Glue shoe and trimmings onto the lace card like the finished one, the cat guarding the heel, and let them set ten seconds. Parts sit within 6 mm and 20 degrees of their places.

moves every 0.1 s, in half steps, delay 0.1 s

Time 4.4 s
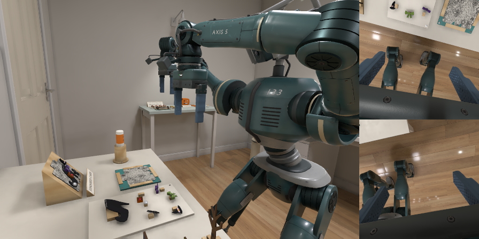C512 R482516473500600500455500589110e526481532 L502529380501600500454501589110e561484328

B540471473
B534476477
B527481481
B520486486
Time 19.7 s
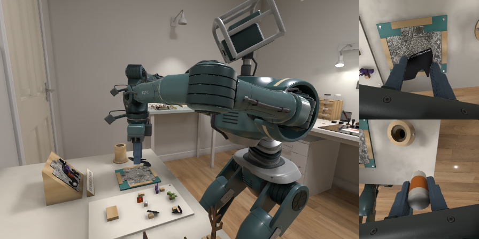C512 R455549439500600500435500576027e466506512 L467569393500600500490500599039e514506335

L498542499
L500538500
L500532500
L500518500
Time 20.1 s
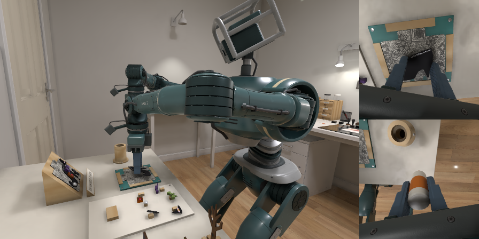C512 R455549439500600500435500576027e466506512 L467578393500600500490500599039e514510335

L500506500500500500510
L500504500500500500507
hold
hold
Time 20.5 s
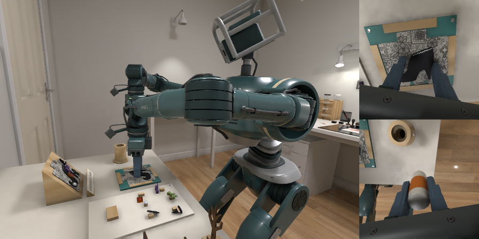C512 R455549439500600500435500576027e466506512 L467580393500600500490500599045e513511335

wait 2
L500482500
R500500497 L502462494498504499497
R507502482 L511456462500526500497e525472471
R514506462 L523470430500552500497
